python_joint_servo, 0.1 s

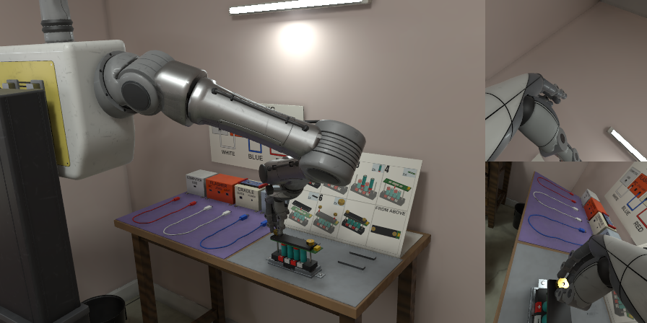R joints 22 69 -57 120 57 -36 -2, 482 -278 105, -2 -1 -100, 54 84 -2, 14, tips 16 35 134, 26 64 135, 7 64 135, -11 46 60. L joints -4 47 2 141 -28 -37 146, 514 351 608, 81 -56 17, -48 -80 -36, 104, tips 9 10 133, 25 -112 135, 7 -113 135, -11 -113 131. Torso joints 890. Base. Camera -581 -920 662, 79 56 -27, 56 -82 -6
right.servo_j([0.385, 1.199, -1.003, 2.088, 0.989, -0.623, -0.040])
right.gripper.move(0.014)
right.move_thumb(0.016, 0.035, 0.134)
right.move_index(0.026, 0.064, 0.135)
right.move_middle(0.007, 0.064, 0.135)
right.move_ring(-0.011, 0.046, 0.060)
left.servo_j([-0.072, 0.812, 0.035, 2.461, -0.488, -0.654, 2.540])
left.gripper.move(0.104)
left.move_thumb(0.009, 0.010, 0.133)
left.move_index(0.025, -0.112, 0.135)
left.move_middle(0.007, -0.113, 0.135)
left.move_ring(-0.011, -0.113, 0.131)
torso.move(0.890)
base.move(0.000, 0.000, 0.000)

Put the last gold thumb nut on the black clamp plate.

right.servo_j([0.118, 1.022, -0.760, 2.145, 0.478, -0.848, 0.505])
right.gripper.move(0.001)
right.move_thumb(0.012, 0.049, 0.129)
right.move_index(0.024, 0.059, 0.132)
right.move_middle(0.006, 0.061, 0.134)
right.move_ring(-0.011, 0.047, 0.060)
left.servo_j([-0.071, 0.813, 0.036, 2.461, -0.487, -0.656, 2.540])
